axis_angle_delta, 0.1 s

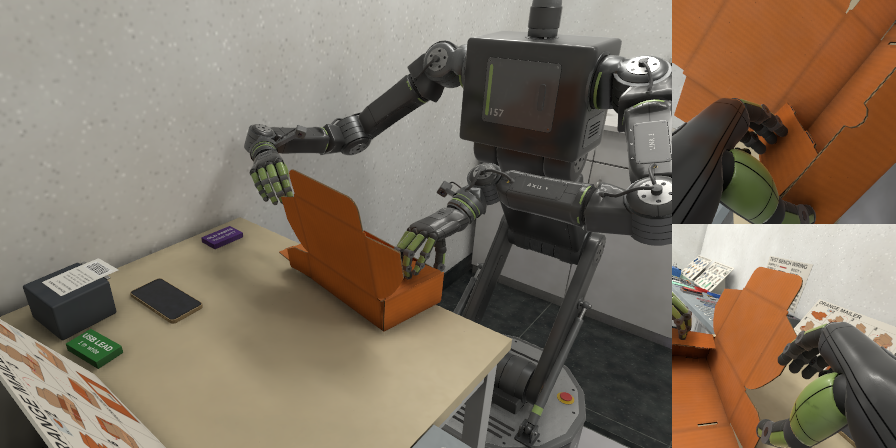R 517 -304 946, 18 66 -73, 60 52 61, 60, tips 15 10 125, 21 84 126, 4 84 126, -12 84 122, -27 86 109. L 471 6 866, 41 6 -91, -85 40 -35, 75, tips 15 -1 124, 21 -91 125, 4 -91 125, -12 -85 121, -27 -83 111. Base. Camera 1205 485 1402, -65 -61 -44, -68 73 -2

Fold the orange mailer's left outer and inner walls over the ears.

right position: -0.5 -0.5 -0.6; rotation: -0.34 -0.69 0.64 13.9; gripper: 5.9; thumb: 0.0 0.0 0.0; index: 0.0 -0.1 0.0; middle: 0.0 0.0 0.0; ring: 0.0 0.0 0.0; little: 0.0 0.0 0.0
left position: 0.0 0.0 -0.1; rotation: 0.68 0.18 0.71 0.1; gripper: 7.4; thumb: -0.1 0.0 0.0; index: 0.0 0.0 0.0; middle: 0.0 0.0 0.0; ring: 0.0 0.0 0.0; little: -0.1 -0.4 -0.1
base: 0.0 0.0 0.0
